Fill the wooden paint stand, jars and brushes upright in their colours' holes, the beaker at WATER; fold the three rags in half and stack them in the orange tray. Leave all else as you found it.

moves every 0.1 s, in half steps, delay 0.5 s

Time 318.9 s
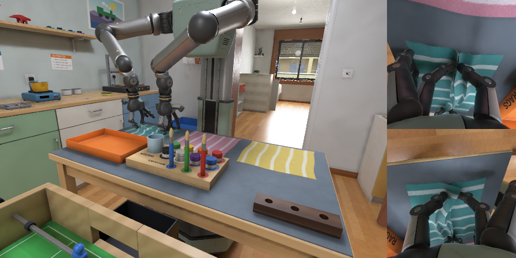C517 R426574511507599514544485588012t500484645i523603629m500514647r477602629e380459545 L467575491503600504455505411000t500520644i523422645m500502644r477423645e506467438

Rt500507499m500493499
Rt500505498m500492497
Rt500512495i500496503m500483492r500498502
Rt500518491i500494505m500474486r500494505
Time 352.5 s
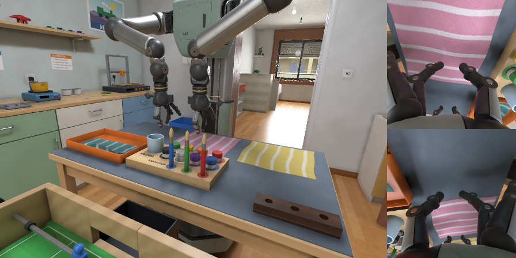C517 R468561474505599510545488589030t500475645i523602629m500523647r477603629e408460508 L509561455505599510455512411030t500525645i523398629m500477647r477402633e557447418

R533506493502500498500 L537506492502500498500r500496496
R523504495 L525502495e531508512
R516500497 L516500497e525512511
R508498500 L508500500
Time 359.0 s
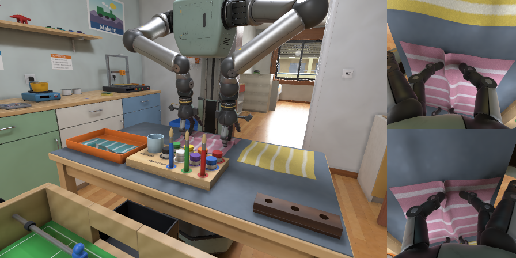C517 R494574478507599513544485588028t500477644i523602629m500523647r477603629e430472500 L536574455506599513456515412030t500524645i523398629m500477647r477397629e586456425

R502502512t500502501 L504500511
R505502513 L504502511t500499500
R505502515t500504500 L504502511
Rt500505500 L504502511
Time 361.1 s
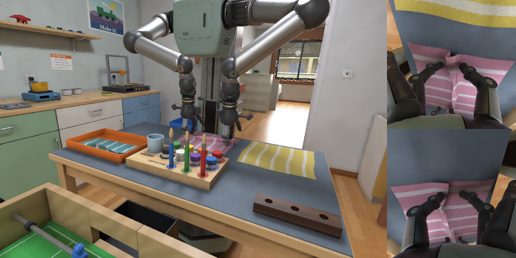C517 R496574482505599511544488589028t500478645i523602629m500523647r477603629e430473500 L538574459506599513455515412030t500524645i523398629m500477647r477397629e587457426

Rt500499500
R498500502
Rt500498501
hold
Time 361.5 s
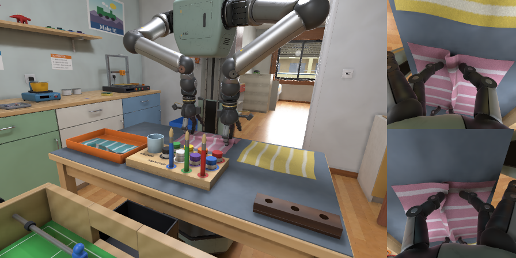C517 R496574482504600508544492589028t500477644i523602629m500523647r477603629e430473500 L538574459506599513455515412030t500524645i523398629m500477647r477397629e587457426

Rt500500501m500498500 Lt500497500m500502500
Rt500504501m500495500 Lt500495500m500505500
Rt500504500m500495500 Lm500505500
Rt500505500m500495500 Lt500494500m500505500
Rt500506500m500495500 Lt500494500m500505500
Rm500495500 Lt500494500m500505500
Rt500501500m500495500 Lt500494500m500505500
Rm500495500 Lt500494500m500505500
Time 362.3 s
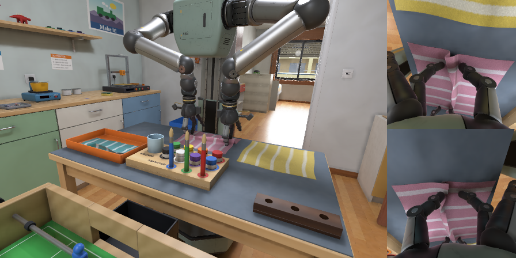C517 R496574482504600507544492589024t500478645i523602629m500520647r477603629e430473500 L538574459506599513455515412025t500522645i523398629m500480647r477397629e587457426

Rm500495500 Lt500494500m500505500
Rm500495500 Lt500494500m500505500
Rm500494500 Lt500493500m500506500
Rm500494500 Lt500493499m500506499
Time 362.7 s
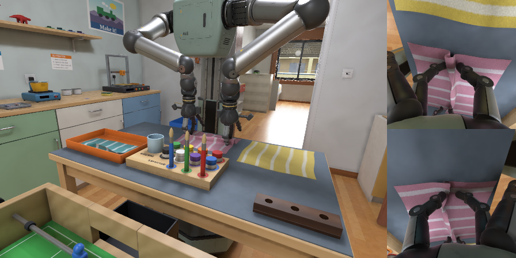C517 R496574482504600507545492589016t500481646i523602629m500514647r477603629e430473500 L538574459506599514455515412015t500518645i523398629m500485647r477397629e587457426

Rm500494500 Lt500493499m500507499
Rm500494500 Lt500497499m500503499
Rt500505498m500495497r500499501 Lt500491496i500502502m500513494r500502502
Rt500511496i500497503m500488493r500495504 Lt500484493i500506505m500522489r500506505
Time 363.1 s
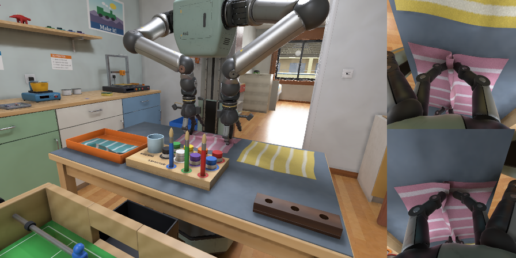C517 R496574482504600507545492589011t500480645i523602629m500509647r477603629e430473500 L538574459506599514455515412005t500512646i523398629m500490647r477397629e587457426

Rt500504500i500500499m500499500r500500501 Lt500480490m500527485
Rt500503499i500500499m500497499 Li500506505r500506505
Rt500509497i500497502m500488494r500498502 Li500506505r500506505
Rt500515494i500495504m500478487r500494505 Li500507505r500507505
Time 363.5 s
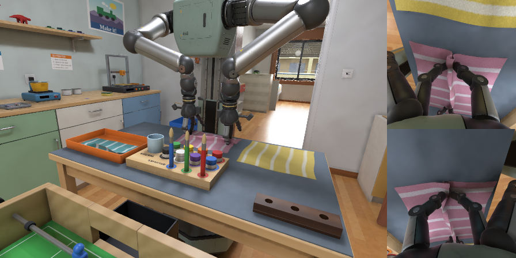C517 R496574482504600507545492589004t500480645i523602629m500502647r477603629e430473500 L538574459507599514455515412003t500511646i523398629m500491648r477398629e587457426

Rt500516493i500494504m500478486 Li500507505r500507505
Ri500494505m500479487r500494505 Lr500507504
Ri500493504r500493505 Li500505503r500507504
Ri500494504r500493505 Li500503502r500506503
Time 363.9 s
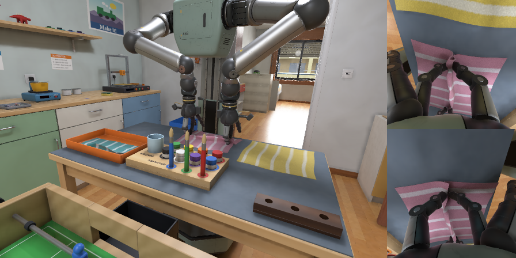C517 R496574482504600507545492589002t500482645i523601630m500501646r477601630e430473500 L538574459507599514455515412000t500509646i523404635m500492647r477404634e587457426

Ri500493504r500493504 Lt500482491i500503501r500506503
Rr500493504 Li500502501r500505503
Ri500495503r500494504 Li500502501r500505502
Ri500496503r500493503 Li500504502
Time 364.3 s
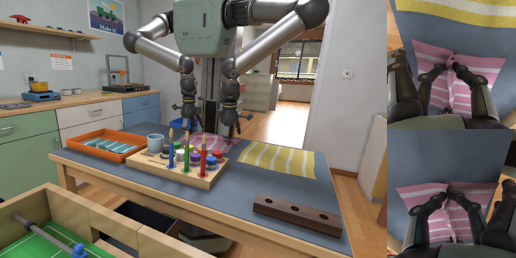C517 R496574482504600507545492589000t500482645i523594635m500499645r477595636e430473500 L538574459507599514455515412000t500509646i523411640m500492647r477413640e587457426

Ri500496502r500496502
Ri500496503
Ri500495503r500497501 Li500503501
hold
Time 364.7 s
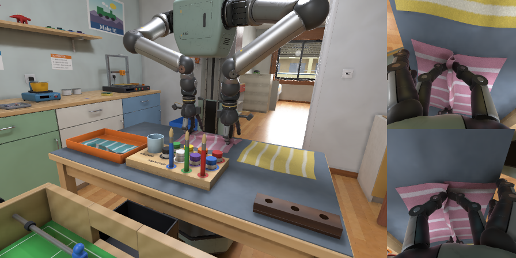C517 R496574482504600507545492589000t500482645i523587640m500499645r477586641e430473500 L538574459507599514455515412000t500509646i523415642m500492647r477419644e587457426

Ri500496502 Li500503501
hold
hold
R501500504m500480488
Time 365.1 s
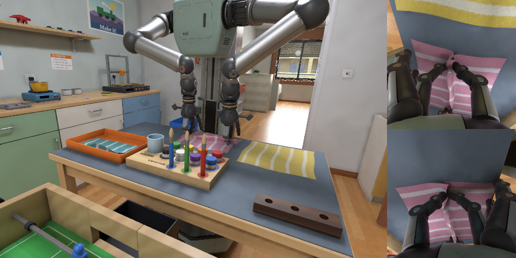C517 R496574482504600507545492589000t500482645i523583643m500499645r477581644e430473500 L538574459507599514455515412000t500509646i523419644m500492647r477422645e587457426

R501498504t500507497i500507496m500494495r500508496
R501492504498500500500t500493500i500514492m500518501r500517491
R501490504t500484500i500518489m500533501r500523485
R500490502495502503500t500482501i500517489m500534502r500515490
R498492500493500504500t500488501i500512491m500524501r500509492e505488493
R498494500491500504500t500494500m500510500
R500494502489500506500m500502500
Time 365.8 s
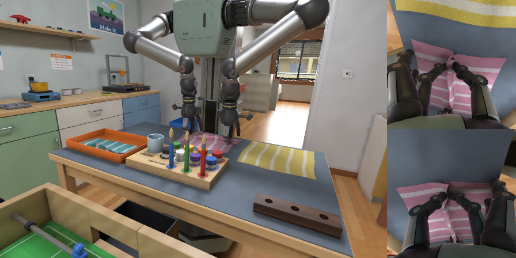C517 R496574482504600507545492589000t500482645i523579644m500499645r477579644e430473500 L538574459507599514455515412000t500509646i523422645m500492647r477422645e587457426

R501496504489500506500
R500496502489500504500m500499500
R498498500493500504500
R498498502495500503500
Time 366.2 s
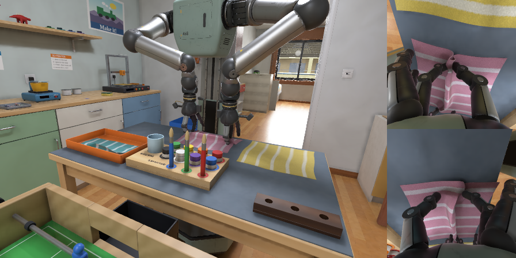C517 R496573482502600504545496589046t500468645i523600632m500531646r477600631e430472500 L538574459507599514455515412000t500509646i523422645m500492647r477422645e587457426

hold
hold
hold
hold
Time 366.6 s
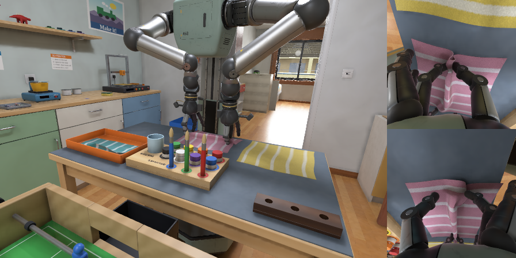C517 R496572482498600496545505589051t500465645i523602629m500534646r477602629e431471499 L538574459507599514455515412000t500509646i523422645m500492647r477422645e587457426

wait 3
R501498504502500500500t500503500m500497500
R501498506504500497500t500505500m500495500
R504498507505500497500
R504498509507500496500t500501500m500499500
R506498511509500496500t500505499i500498501m500492499r500500501
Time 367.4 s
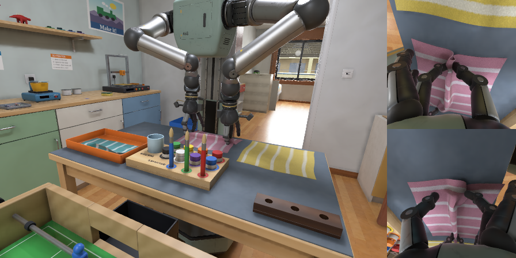C517 R496572482497600494545507589050t500465645i523602629m500533646r477602629e432471499 L538574459507599514455515412000t500509646i523422645m500492647r477422645e587457426

R504498511509500494500t500502500i500501500m500499500
R504500511509500494500t500504499i500501500m500495499
R504502509507500496500t500501500m500501500r500499500
R503506505
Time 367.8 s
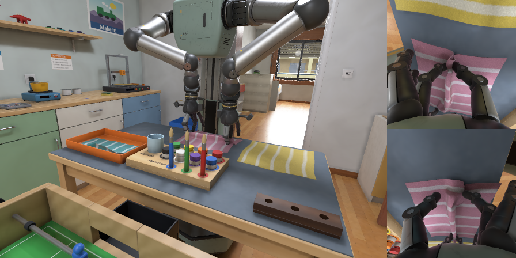C517 R496572483498600497545503589043t500469645i523602629m500529646r477602629e431471499 L538574459507599514455515412000t500509646i523422645m500492647r477422645e587457426

R503508504502500500500m500502501r500501499
R501508504i500501499r500502498
R499506504t500499500i500502498
R498506502r500504496
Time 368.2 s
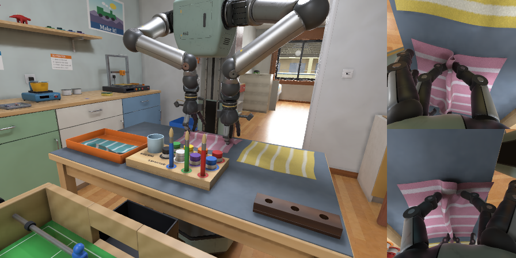C517 R497572485502600504545496589036t500472644i523603629m500525646r477603629e430472500 L538574459507599514455515412000t500509646i523422645m500492647r477422645e587457426

R500504502r500504496
R500502502r500503498
hold
Rr500503497
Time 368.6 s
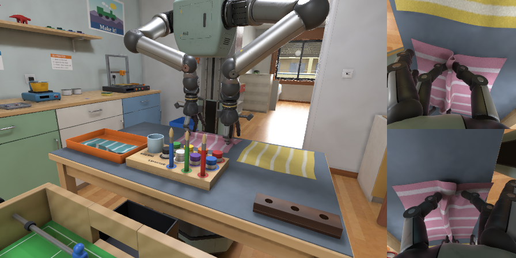C517 R498573485502600505545494589038t500472645i523601631m500527647r477600632e431473500 L538574459507599514455515412000t500509646i523422645m500492647r477422645e587457426

hold
hold
R500500502t500503501i500502498m500496500
Rt500506501m500493500
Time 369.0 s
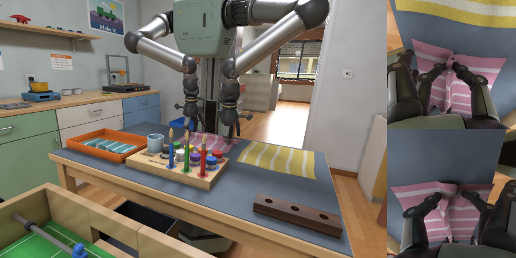C517 R498574485502600505545494589039t500471645i523601631m500527647r477600631e431474500 L538574459507599514455515412000t500509646i523422645m500492647r477422645e587457426

Rt500509500m500490500
R501502504t500506500m500495500
Rt500506500m500495500
Rt500504499m500495499
Rt500511497i500500499m500486495r500496504
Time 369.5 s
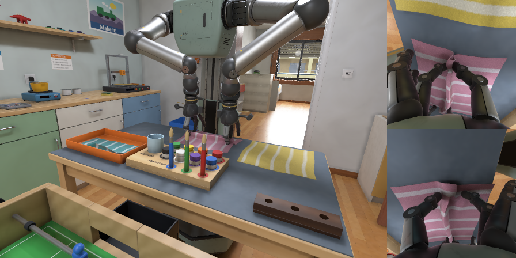C517 R498575485502600505545494589038t500472645i523601631m500527647r477603629e431474500 L538574459507599514455515412000t500509646i523422645m500492647r477422645e587457426

Rt500517494i500497503m500479491r500494505
Rt500518493i500494505m500479490r500494505
R501500506t500513495i500494505m500487494r500494505
R501498506t500507498i500494505m500495499r500494505
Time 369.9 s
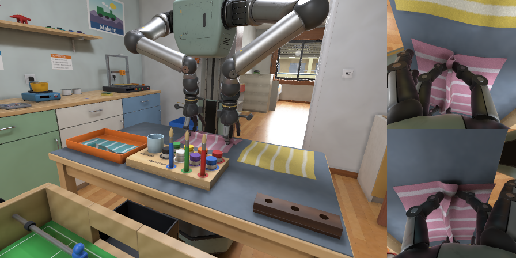C517 R498574485502600505545495589025t500476646i523600631m500519647r477603629e431473500 L538574459507599514455515412000t500509646i523422645m500492647r477422645e587457426

Rt500504500i500495503m500499501r500493505
R501498504t500502500m500501502r500494504
Rt500501500m500502502r500497502
Rt500501500i500505497r500498501
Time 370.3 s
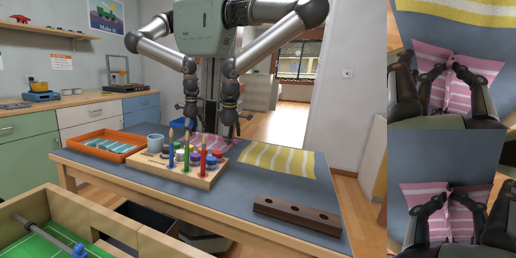C517 R498575485502600505545494589001t500486643i523597635m500504641r477598633e431474500 L538574459507599514455515412000t500509646i523422645m500492647r477422645e587457426

Ri500508494m500502501r500500499
Rt500500501i500510493m500502501r500502498
Rt500499501i500509494m500502501r500504497
Ri500508494m500502501r500505497
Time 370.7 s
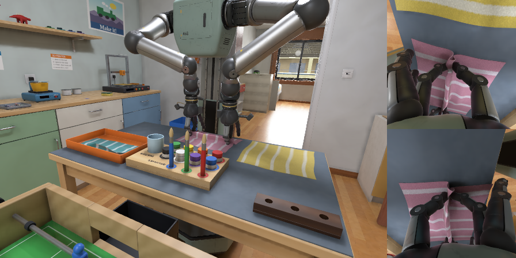C517 R498575486502600505545494589002t500486644i523587641m500505643r477590639e431474500 L538574459507599514455515412000t500509646i523422645m500492647r477422645e587457426

Ri500506495r500505496
Rr500505497
Rr500504497
Rt500502499m500497499r500503498
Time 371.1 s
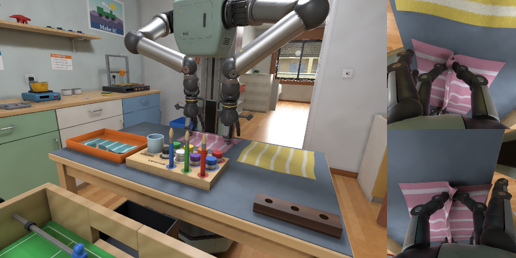C517 R498575486502600505545494589004t500486644i523590640m500508645r477589639e432474500 L538574459507599514455515412000t500509646i523422645m500492647r477422645e587457426

Rt500507498i500497502m500489496
Rt500512495i500494504m500482491r500499500
Rt500514494i500494505m500481490r500497502
Ri500493504m500481490r500496503
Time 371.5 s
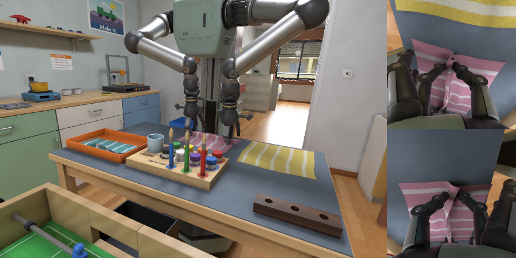C517 R498575486502600505545494589006t500486644i523598633m500509646r477595635e432474500 L538574459507599514455515412000t500509646i523422645m500492647r477422645e587457426

Ri500493504r500498501
Ri500493504r500499500
Ri500493504
Ri500493504r500502499
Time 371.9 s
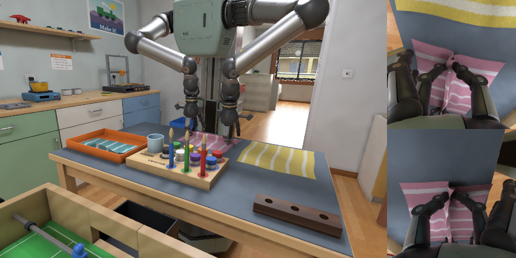C517 R498575486502600505545494589001t500488644i523596635m500506645r477595636e432474500 L538574459507599514455515412000t500509646i523422645m500492647r477422645e587457426

Ri500493504
Ri500495503
hold
hold
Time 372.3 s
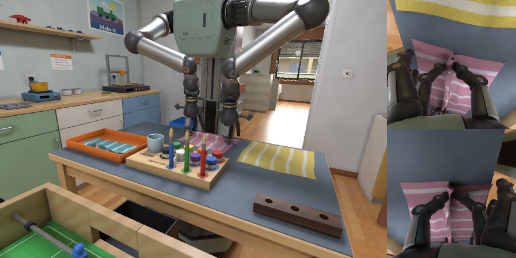C517 R498575486502600505545494589000t500488644i523587640m500506645r477587641e432474500 L538574459507599514455515412000t500509646i523422645m500492647r477422645e587457426

hold
R498498502i500500499
R498494502 L500496502
R500492502 L500494502
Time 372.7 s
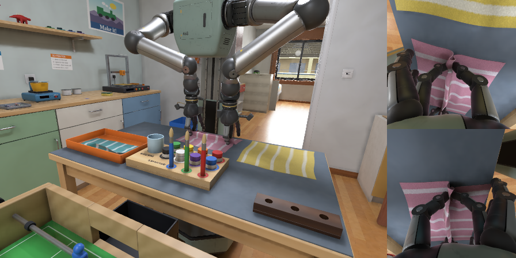C517 R498575486502600505545494589000t500488644i523580645m500506645r477588641e432474500 L538574459507599514455515412000t500509646i523422645m500492647r477422645e587457426

R500490502i500499500 L498492502498500500500
R498490502 L499490504
R498488500 L499488504496500501500
R498488498 L498488502
R497488496i500501500 L498488502496500503500
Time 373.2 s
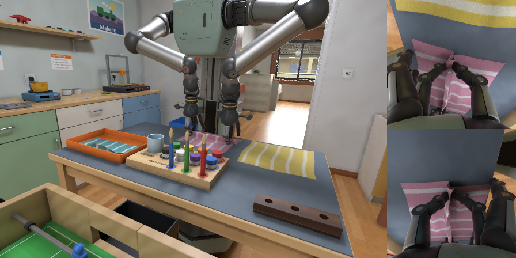C517 R498574486502600505545494589000t500488644i523578645m500506645r477589640e431474500 L538574459507599514455515412000t500509646i523422645m500492647r477422645e587457426

R495488497 L498486502496500503500
R495488495 L498486502
R495488495 L498488502496500501500
R497488496 L496488503
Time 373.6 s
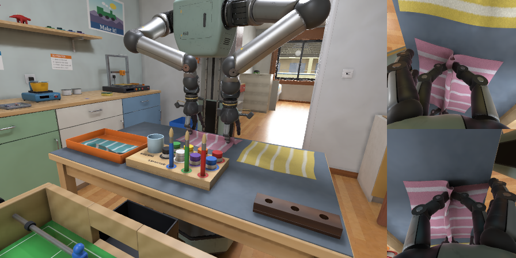C517 R498572485502600505545494589000t500488644i523577645m500506645r477589640e431473500 L538573459506599512456514412000t500509646i523422645m500492647r477422645e588456426

R498488498 L498488502496500501500
R498492498 L498490502
R498494500
hold
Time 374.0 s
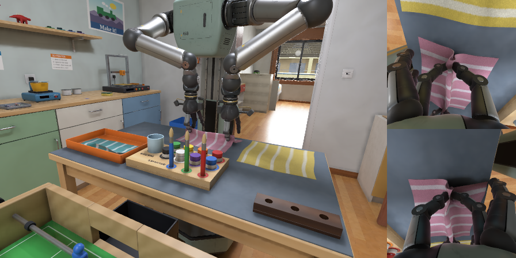C517 R497570484502600505545494589000t500488644i523578645m500506645r477589640e430471499 L538570459505599510455511411000t500509646i523422645m500492647r477422645e589455427

hold
R498500502
hold
hold
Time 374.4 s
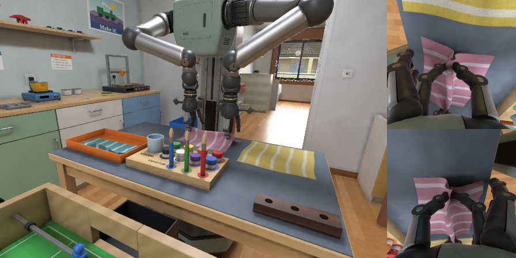C517 R497568483502600505545494589000t500488644i523578645m500506645r477589640e430470499 L537568459504600508455509411000t500509646i523422645m500492647r477422645e590454427

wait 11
R498496502 L500496502
R498494502 L498492502
R498490500e499486494 L498488502498500502500
R498486498e498478492 L498486500e502490500
R496482499498500500500e498472490 L498484500498500500500
R496480499e498474492 L494480501498500500500
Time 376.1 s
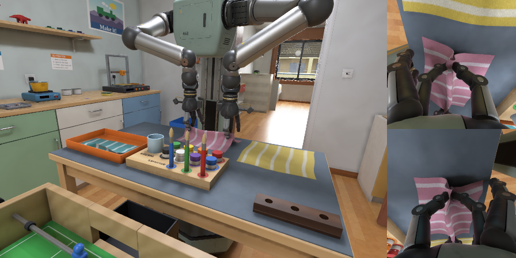C517 R496568483502600505545494589000t500488644i523578645m500506645r477589640e429470499 L537568459504600508455509411000t500509646i523422645m500492647r477422645e590454427

R493476497e495476495 L495476503496500501500
R491472496498500500500e491480498 L494472501
R487470497e487478499 L490470500496500501500
R485468497498500500500e491462494 L485466499496500501500
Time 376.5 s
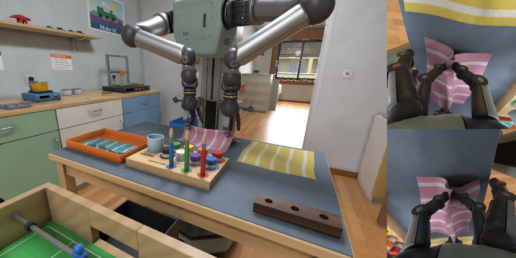C517 R496566482502600505545494589000t500488644i523578645m500506645r477589640e429467498 L537566459503600507455508411000t500509646i523422645m500492647r477422645e591453427

R480464494e490448492 L482462500496500503500
R476464495498500500500e485454497 L480462500
R471464496496500503500 L473464499496500501500
R467464497 L465464501496500501500
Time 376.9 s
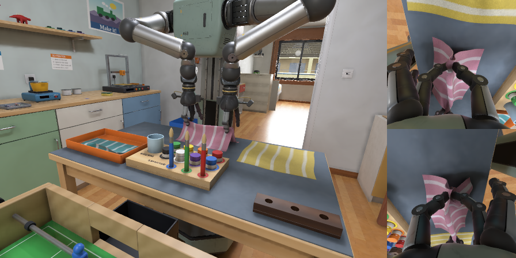C517 R494561481502600504545496589000t500488644i523578645m500506645r477589640e428462497 L536560459503600505455506411000t500509646i523422645m500492647r477422645e591450426

R463466498498500500500 L462466502
R458470496498500500500e471460510 L459470500498500500500
R457474499498500500500e475452509 L455474501
R457478501498500500500e470460514 L456478503498500500500
